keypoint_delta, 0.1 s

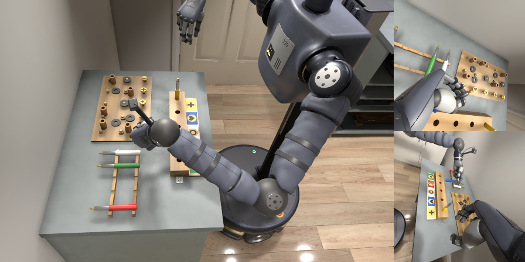R 31 602 929, 0 100 0, -52 0 -85, 35, tips 15 22 124, 24 72 125, 6 72 125, -10 40 67, -21 39 60. L -101 713 606, 8 44 90, 70 -67 26, 6, tips 14 -36 124, 24 -56 125, 7 -57 125, -10 -43 56, -22 -42 51. Base. Camera 829, 6 77 63, 100 -8 0

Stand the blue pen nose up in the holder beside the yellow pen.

R500500500502500504498500497t500500500i500500500m500500500r500500500l501500500 L520505530512467507515455519t503481493i498509497m499509496r500501500l500500500 B500500500
